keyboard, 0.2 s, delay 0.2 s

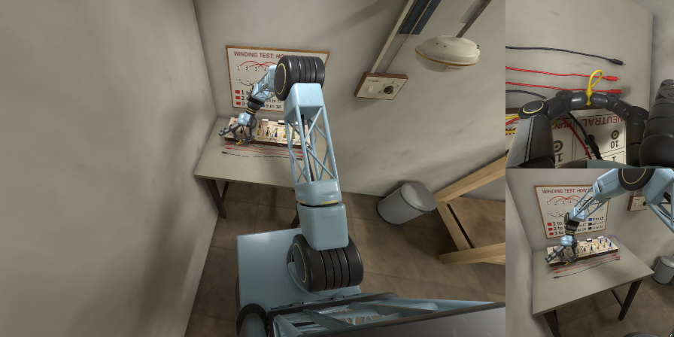R -79 745 755, -37 85 -38, -93 -34 14, 2, tips 0 -15 158, 30 121 160, 0 10 161, -30 121 160. Base. Camera 787, 0 81 59, 100 0 0

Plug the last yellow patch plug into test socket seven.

> d1 r3 w4 i6 e2 x2
